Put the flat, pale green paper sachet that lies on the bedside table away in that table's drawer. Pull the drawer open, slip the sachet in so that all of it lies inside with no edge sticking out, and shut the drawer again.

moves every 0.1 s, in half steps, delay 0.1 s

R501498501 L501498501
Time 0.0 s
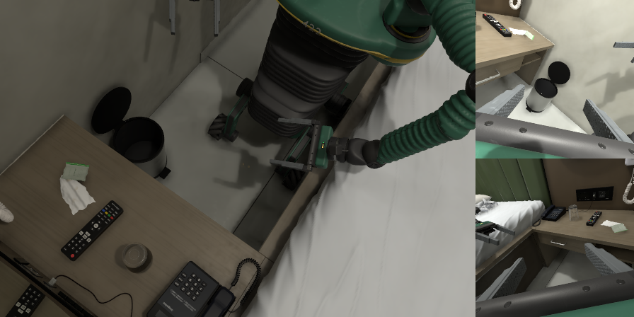C566 R498709430505540408400500494110e492604500 L558733362413541528518473595110e640631348

hold
B501500500
B502500500
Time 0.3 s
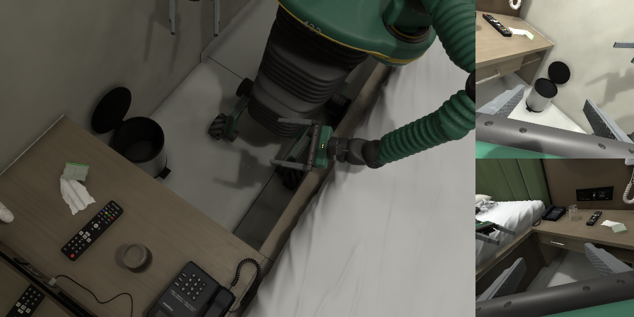C566 R498709430505540408400500494110e492604500 L558733362413541528518473595110e640631348

B503500500
B504501500
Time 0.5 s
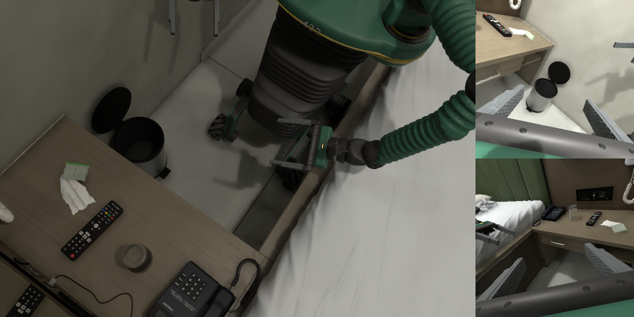C566 R497709430505540408400500494110e491604499 L558733362413541528518473595110e640631347

B504501500
B505500500
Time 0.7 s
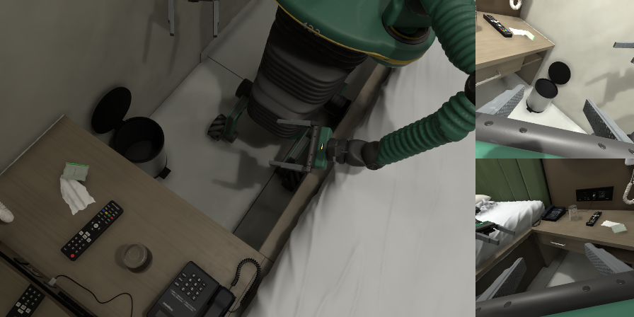C566 R497709429506540408400500494110e491604498 L557733361413541528518473595110e640631347

B506500500
B507501500
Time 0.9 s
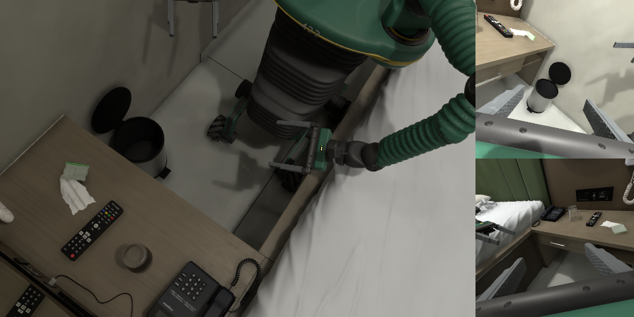C566 R496709428505540408400500494110e491604498 L557733360413541528518473595110e639631346

B508501500
B509501500
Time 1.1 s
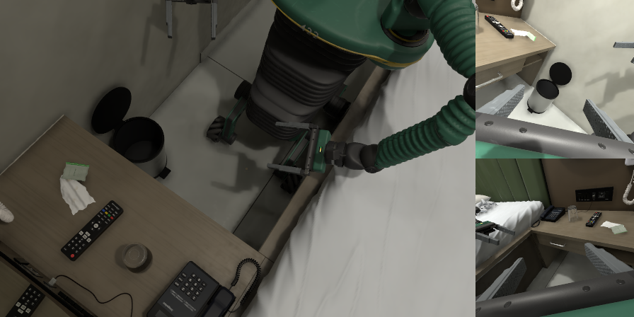C566 R495709426506540408400500494110e489604496 L556733358413541528518473595110e638631344

B509501500
B509501500
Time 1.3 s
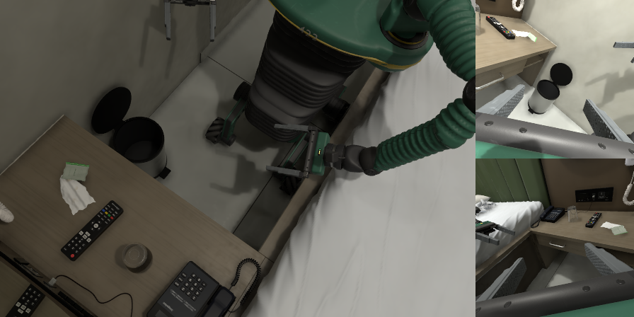C566 R494709424506540408400500494110e489604494 L555733356413541528518473595110e637631342

B509501500
B510501500
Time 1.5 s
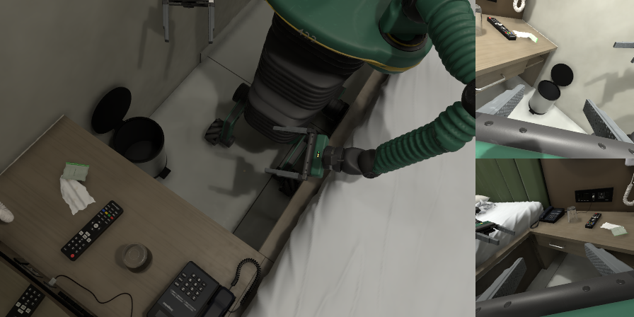C566 R493709423506540408400500494110e488604492 L554733355413541528518473595110e636631340

B510501500
B510501500
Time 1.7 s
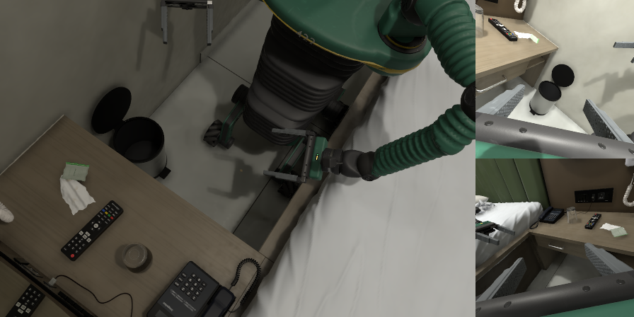C566 R492709421505540408400500494110e487604491 L553733353413541528518473595110e636631339

B511501500
B511501500
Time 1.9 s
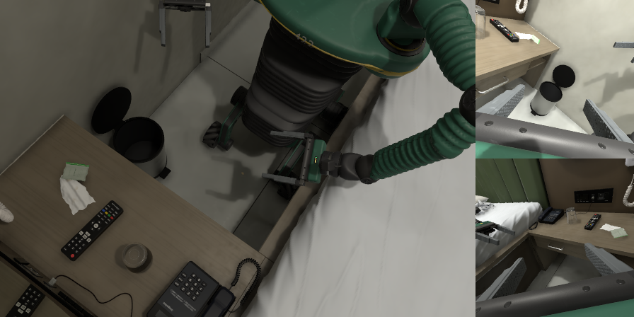C566 R491709419506540408400500494110e486604489 L552733351413541528518473595110e635631337

B510501500
B510501500
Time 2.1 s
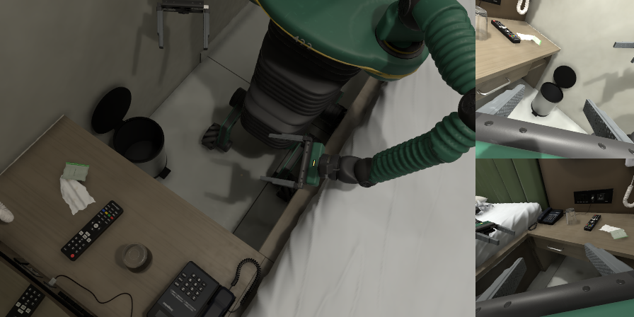C566 R490709417506540408400500494110e484604486 L550734348413541528518473595110e633631334

B510501499
B510500499
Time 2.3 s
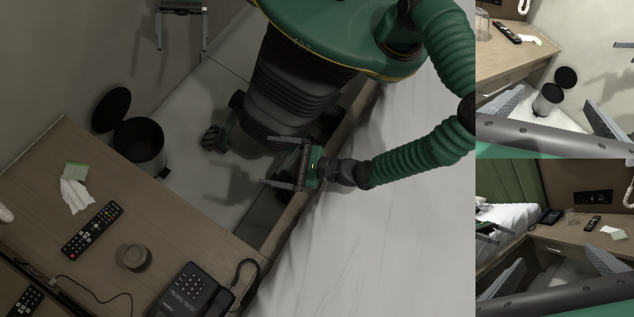C566 R489709415505540408400500494110e483604484 L549733347413541528518473595110e632631332

B509500500
B509501500
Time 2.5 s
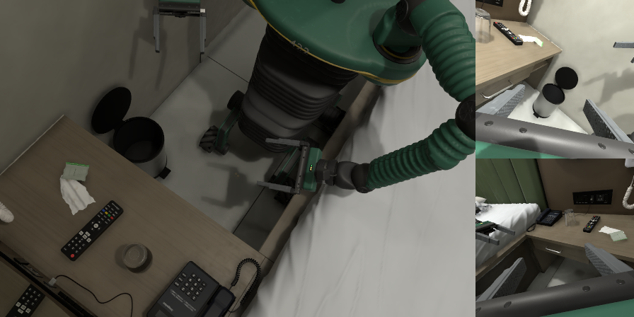C566 R488709413505540408400500494110e482604483 L548733345413541528518473595110e631631331

R501496501 B508501500
B508501500
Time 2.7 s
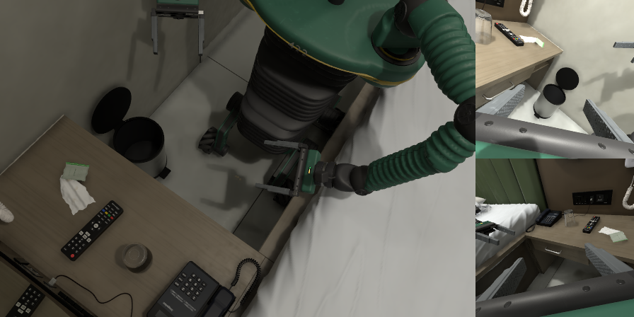C566 R487709412505540408400500494110e481604482 L547733344413541528518473595110e630631330

B507501500
B506501500
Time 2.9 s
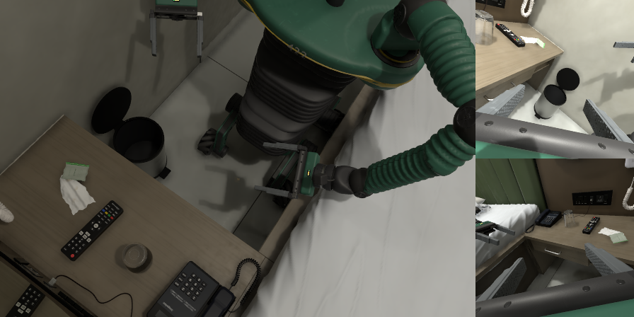C566 R486709410505540408400500494110e481604480 L547733342413541528518473595110e629631328

B505500500
B505500500
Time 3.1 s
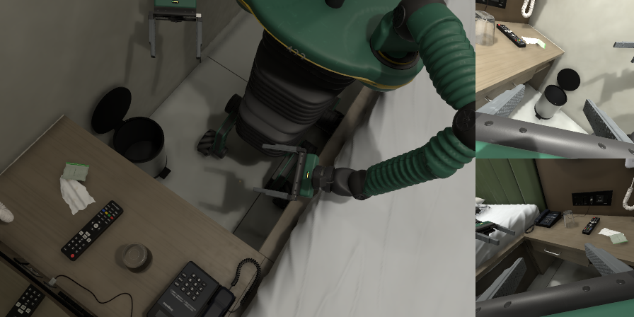C566 R486709409505540408400500494110e480604479 L546733341413541528518473595110e629631327

B504500500
B503500500
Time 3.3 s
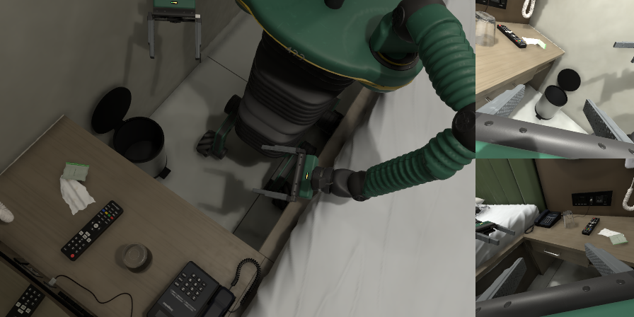C566 R485709408505540408400500494110e479604478 L545733340413541528518473595110e628631325

B502500500
hold
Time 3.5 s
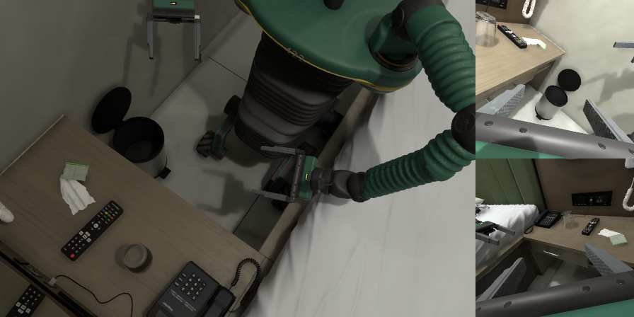C566 R485709408505540408400500494110e479604477 L545733340413541528518473595110e627631325

hold
hold
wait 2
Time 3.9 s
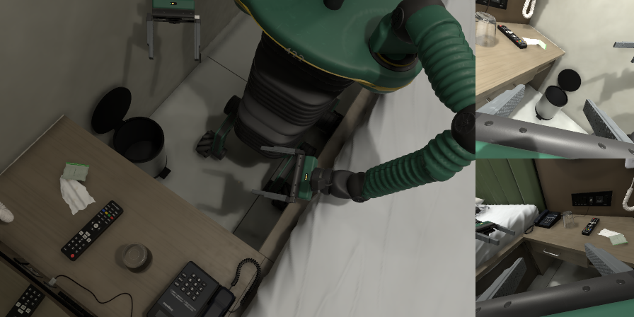C566 R485709408505540408400500494110e479604477 L545733340413541528518473595110e627631325

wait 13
R497498497501500499500 L500500500499500496500
R492498491504502496500 L499504499497502489497
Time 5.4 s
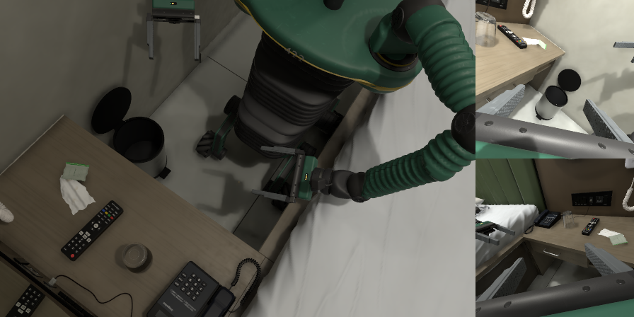C566 R484709407506540409400501494110e479604477 L545734339414542528517473595110e627630325

R485498484506504492500 L494512497498502477500
R478498477509504489495 L490518496496504470497
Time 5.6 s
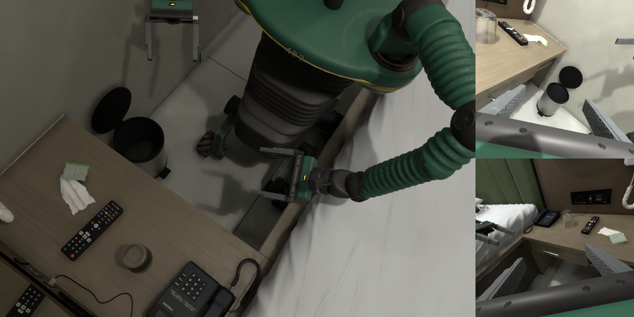C566 R483709406506542409400504496110e479602475 L544735339418549529516472595107e624627326

R469500468513506488500 L489518494495504466500
R464502463516508485497 L490520493492506466497
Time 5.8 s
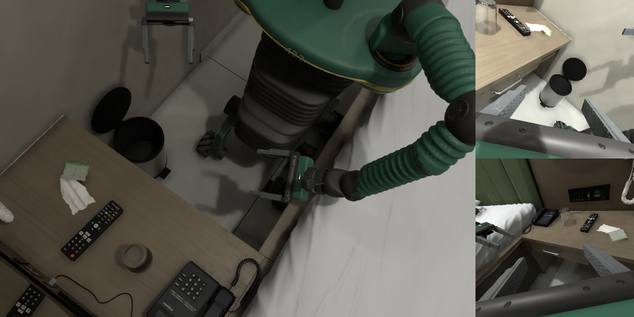C566 R480709404506544411400508497105e479602473 L543737339423556529515472595104e621625326

R463502461516508485500 L490520493489506466500
R461504463519506488500 L490522493488508464496
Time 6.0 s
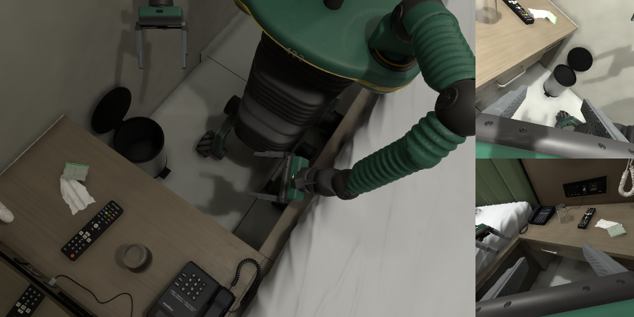C566 R475710398507550414401515501102e480598466 L542740338433569529513473595101e610619329

R461504463520506486500 L490524493486508466500
R461506463521506488495 L486524491484510469496
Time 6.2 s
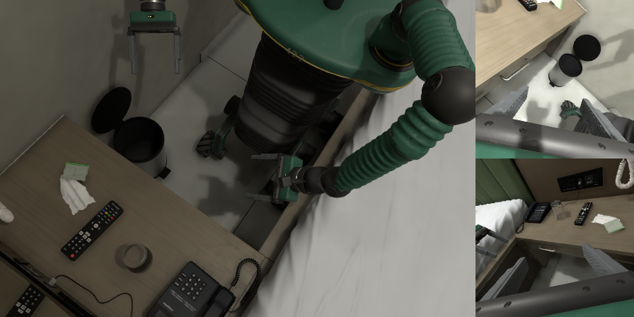C566 R472711395508555417402519503102e481597463 L541742337441576528513475596097e606617331

R461508465521506490500 L486524491479510470500
R462508467520506492497 L485526490478512471495
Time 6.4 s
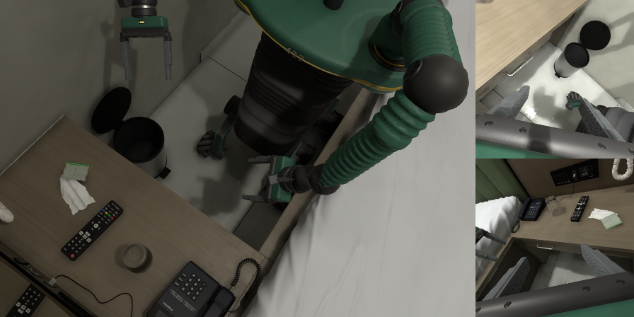C566 R467712390509562422403524508097e482595456 L539746336453585524515481597093e593614337

R464508468521506493500 L485526490475512474500
R464510468521506496497 L483526491475514477496
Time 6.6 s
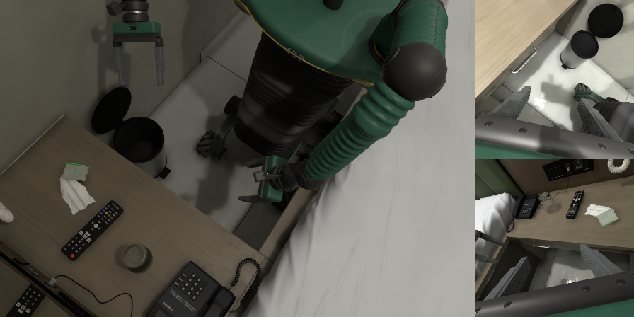C566 R463713386510568427404526511094e483595451 L537749334463591518518488598088e584614342

R464510468521506496500 L483528491473514481500
R464512468521506496497 L482530490471514484495
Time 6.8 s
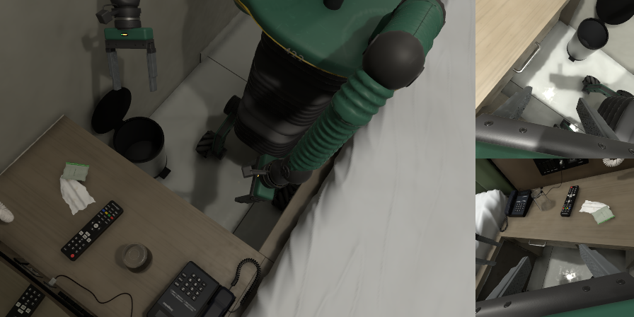C566 R460715384509572431405526514091e484595448 L536751334469594514521493598084e580614344

R462514470520504498500 L479530490468514487500
R462514470520504500497 L479530490466514491495
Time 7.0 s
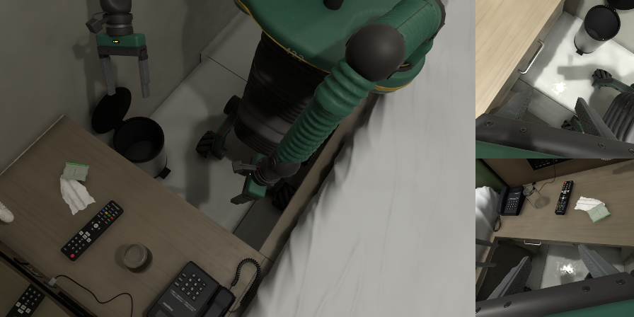C566 R454717379510578438405527519088e484596440 L533756332476597502527505596079e571617351

R462516470520504500500 L479530493463514494500
R461518468520504503496 L480532491463512497495
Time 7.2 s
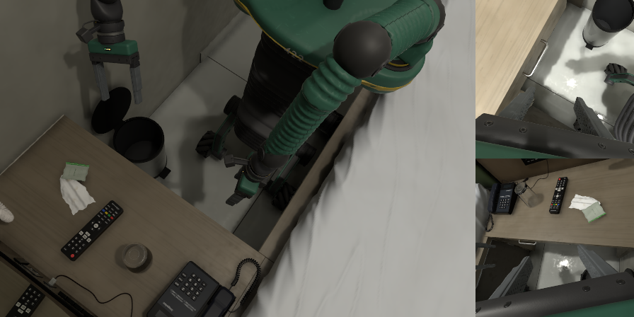C566 R451718377509581442406526521085e484597437 L531758331477597494531513594074e570618351

R457522467521504505500 L479532493463512499500
R453526465520504506496 L479530493463512502495
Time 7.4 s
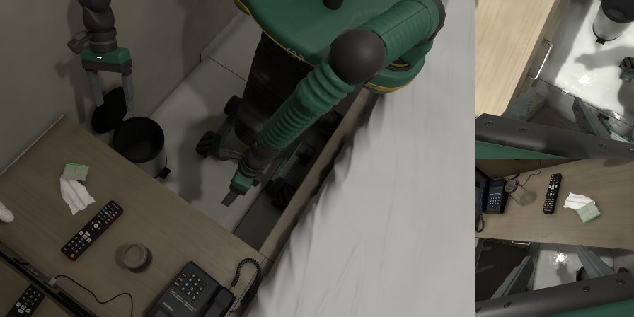C566 R445722373508586450406523524081e485601428 L528763330478595479537528589069e569624349

R450532465518502507500 L476530495465510506500
R448534467515502510495 L475530497464510509495
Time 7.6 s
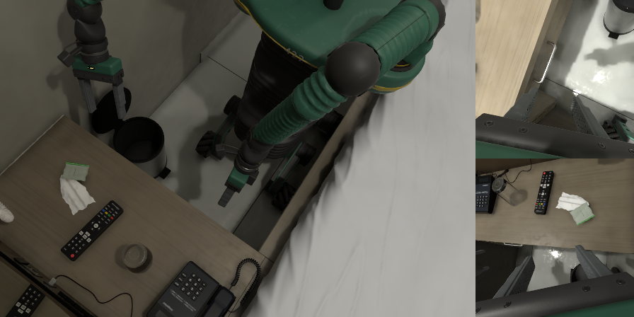C566 R441724370506589454406520526077e485604425 L526765329477593470540537584064e569627348

R448536467511502512500 L473530498464508509500
R448538467507502513496 L475530500464508512495
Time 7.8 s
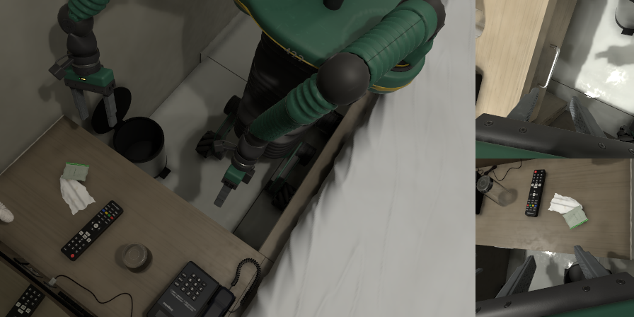C566 R436728366503591459405516527072e485609419 L523769329473587460541548577059e567634348

R450540468501500516500 L476534501466506514500
R451540469498500518497 L474536502467506515494
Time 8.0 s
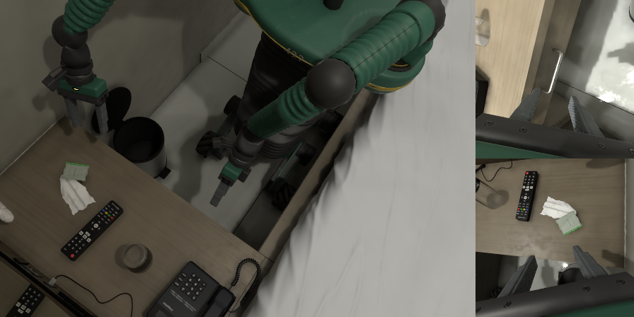C566 R429734361498592461404510528068e483619413 L519773329467579448540562567054e563645351

R457538475494500517500 L474536505469504516500
R464532480491500514500 L477534505473504518500
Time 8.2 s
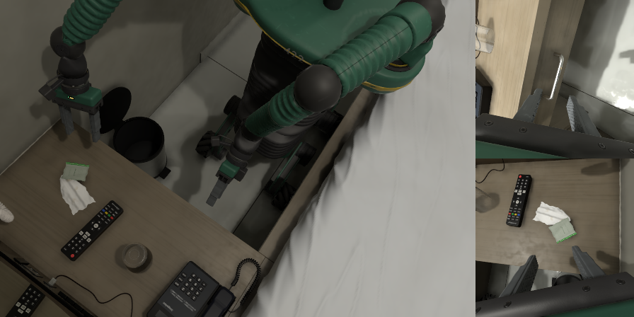C566 R424739358493591460404504527065e482624412 L516777329462570440538571559048e560655355

R473522487493500510500 L483528505480504514500
R486512491496498507500 L491520506487502510500
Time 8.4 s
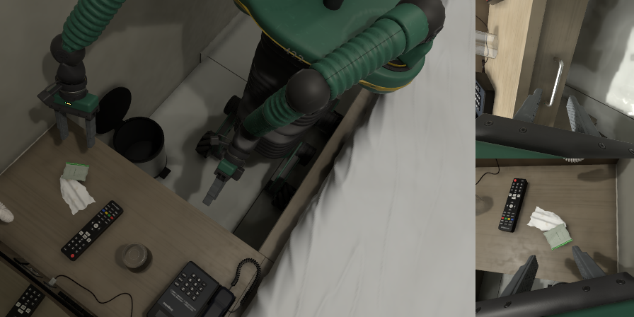C566 R421742356490590457404502527065e480628413 L513780329457563435535578553048e560663358

R494504497497500506500 L499510504493500504500
L501502501497500503497
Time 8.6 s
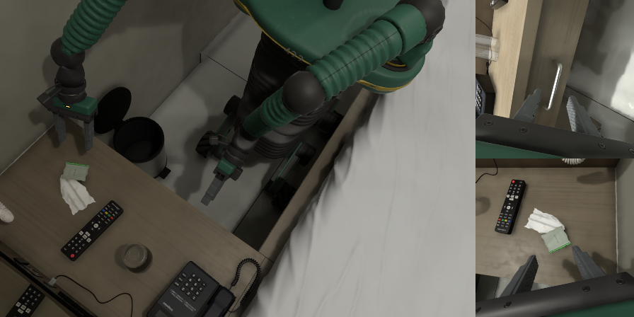C566 R420743356488589457404500526065e479629413 L513782330456560433533580550048e559666360

L503498500500500500497
L503498500500500500500
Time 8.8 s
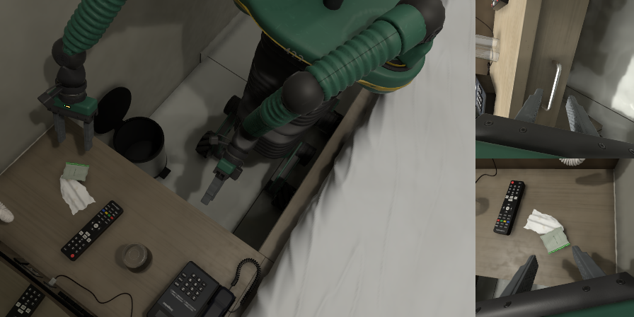C566 R420743356488589456404500527065e479629413 L513782330456560433533580550045e559666360

hold
hold
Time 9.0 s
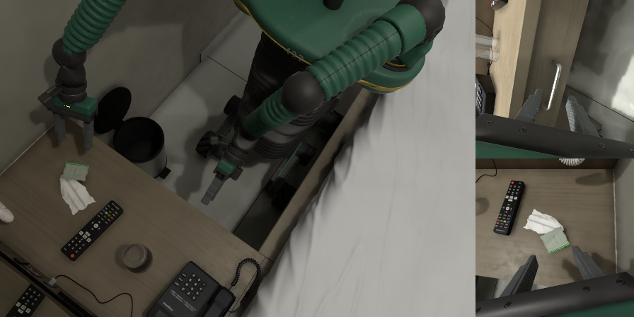C566 R420743356488589456404500527065e479629413 L513782330456560433533580550045e559666360

hold
L503496500
R504492501 L503494500
L503494500
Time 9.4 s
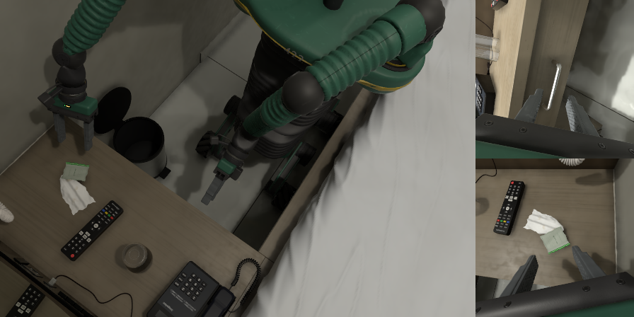C566 R420742356488589456404500527065e479628414 L513782330456560433533580550045e559666360

hold
R503496500
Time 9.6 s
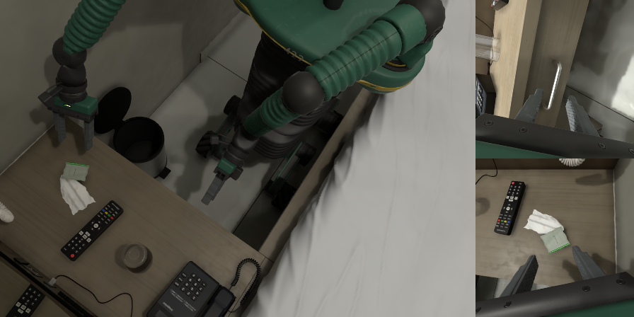C566 R420742356488589456404500527065e479628414 L513782330456560433533580550045e559666360

hold
L501498499500500500496
L496504490
L489514480500502500490
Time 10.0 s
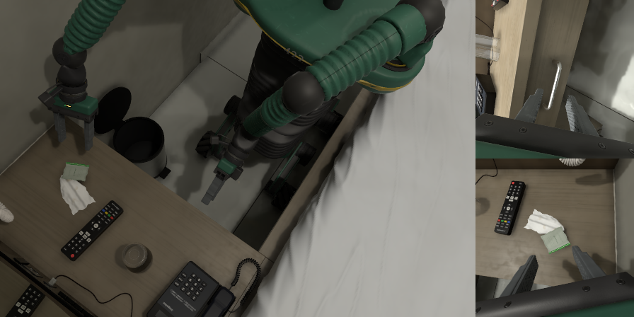C566 R420742356488589456404500527065e480628414 L513782330456560433533580550041e559666360

L479526467
L472534457
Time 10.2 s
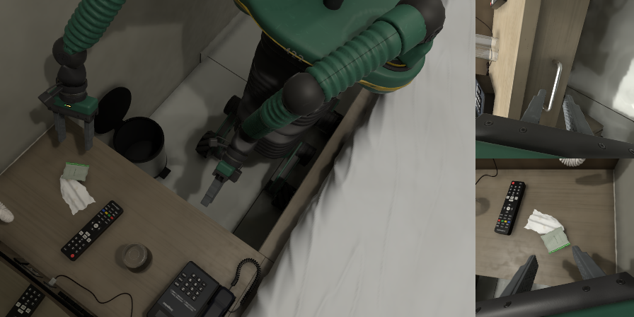C566 R420742356488589456404500527065e480628414 L512784328456560433533580550031e560668360

L475532460
L482524470501502501489
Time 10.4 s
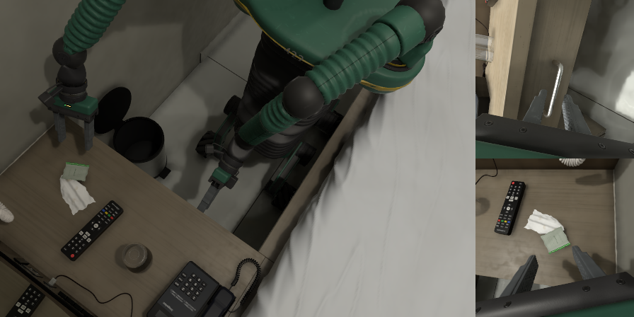C566 R420742356488589456404500527065e480628414 L509787323456560433534580550031e561672360

L488514481
L492508489
